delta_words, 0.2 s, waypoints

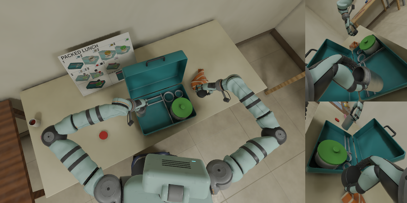R 344 881 359, 0 100 0, -95 0 32, 53, tips 13 9 105, 17 75 107, 3 74 106. L -24 850 246, 0 100 0, -81 0 -59, 43, tips 13 -11 104, 18 -66 105, 3 -66 105. Base. Camera 1823, 5 95 32, 100 -5 0

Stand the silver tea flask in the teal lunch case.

R right 0 tipaway 0 close 15t502531492i499486500m501482497 L right 2 up 1 away 2 close 15t503465490i499521495m501513497 B500500500
